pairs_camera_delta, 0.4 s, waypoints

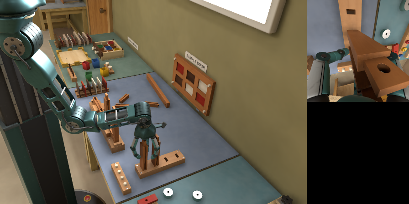R -32 229 1110, 3 93 36, -7 36 -93, 53, tips 0 -35 152, 30 17 153, -31 18 152. Base. Camera 939, 4 -82 -57

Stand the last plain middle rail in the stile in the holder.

position x=+0 y=-1 z=-1 rotation rx=+0.5 ry=+0.6 rz=-0.3 grip=-15 thumb thumb_x=+0 thumb_y=+8 thumb_z=+0 index index_x=-8 index_y=-5 index_z=+0 middle middle_x=+5 middle_y=-3 middle_z=+0 | base forward=+0 left=+0 turn_left=+0.0
